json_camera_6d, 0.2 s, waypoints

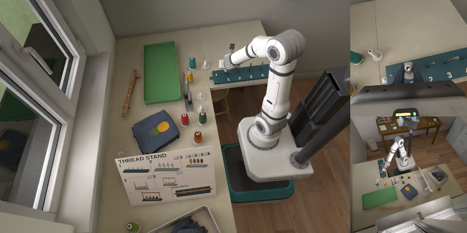R 315 -301 1334, 15 -11 98, 99 1 -15, 21. Base. Camera 1907, -11 -51 -85
{"arm": {"position": [0.315, -0.301, 1.334], "rotation": [-0.002, -0.994, -0.114, 0.988, 0.015, -0.152], "gripper": 0.021}, "base": [0.000, 0.000, 0.000]}

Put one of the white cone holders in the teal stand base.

{"arm": {"position": [0.318, -0.288, 1.355], "rotation": [0.003, -0.994, -0.105, 0.991, 0.017, -0.136], "gripper": 0.017}, "base": [0.000, 0.000, 0.000]}
